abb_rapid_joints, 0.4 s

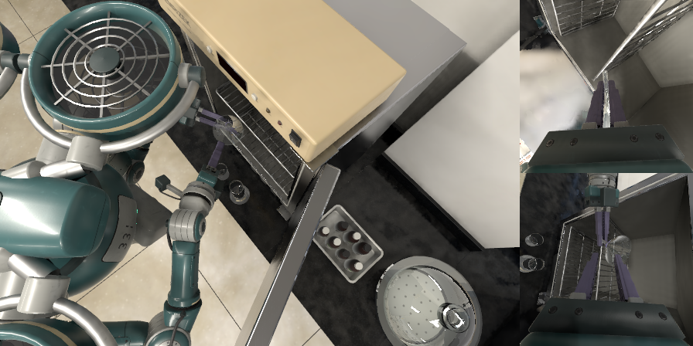R joints 65 5 -72 104 -117 50 -62, 270 217 478, 4 87 -49, 41 43 80, 30. L joints -9 -11 72 133 -105 90 90, 276 333 397, 94 -16 -31, 30 81 50, 8. Torso joints 897. Camera 417 -25 1112, -5 29 -95, 99 10 -2
T_ROB_R: MoveAbsJ [65.2,4.5,-72.0,103.9,-116.6,49.6,-61.7], vmax, fine, tool0;
T_ROB_R: g_MoveTo 29.8;
T_ROB_L: MoveAbsJ [-8.8,-11.1,71.6,133.3,-105.4,89.5,90.2], vmax, fine, tool0;
T_ROB_L: g_MoveTo 7.7;
Set_torso [897.2];

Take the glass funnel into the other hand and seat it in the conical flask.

T_ROB_R: MoveAbsJ [63.8,-3.4,-74.8,92.3,-117.4,45.6,-65.5], vmax, fine, tool0;
T_ROB_L: g_MoveTo 0.0;
